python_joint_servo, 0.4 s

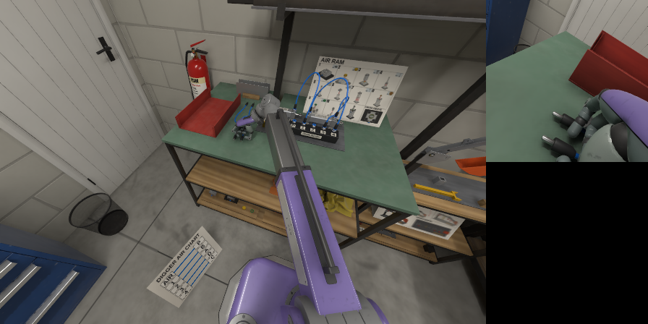R joints -26 98 227 39 -88 -60, 628 424 823, -18 2 -98, -2 100 2, 9, tips 17 28 104, 18 68 105, 6 36 86, -8 31 78, -18 32 70. Torso joints 420. Base. Head 20 50. Camera 28 199 1396, 60 22 -77, 34 -94 0
arm.servo_j([-0.454, 1.706, 0.227, 0.673, -1.544, -1.046])
arm.gripper.move(0.009)
arm.move_thumb(0.017, 0.028, 0.104)
arm.move_index(0.018, 0.068, 0.105)
arm.move_middle(0.006, 0.036, 0.086)
arm.move_ring(-0.008, 0.031, 0.078)
arm.move_little(-0.018, 0.032, 0.070)
torso.move(0.420)
base.move(0.000, 0.000, 0.000)
head.move(0.350, 0.874)

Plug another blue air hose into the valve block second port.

arm.servo_j([-0.452, 1.692, 0.228, 0.682, -1.542, -1.050])
arm.move_thumb(0.017, 0.027, 0.104)
arm.move_ring(-0.008, 0.031, 0.077)
